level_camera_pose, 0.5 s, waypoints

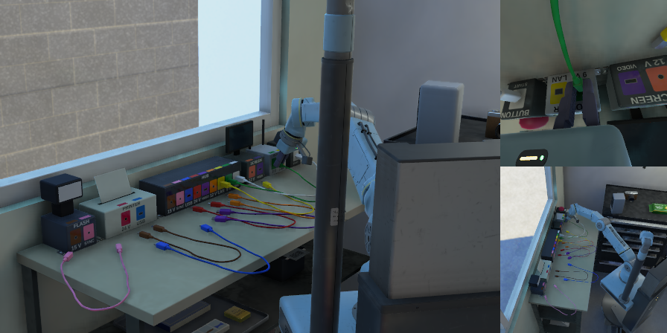R 95 607 2017, -35 89 29, -62 1 -79, 11. Base. Camera 651, 0 29 96, 100 -1 0
R524652754465589529438501421011 B500500500

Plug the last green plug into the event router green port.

R524652754465589529438501421026
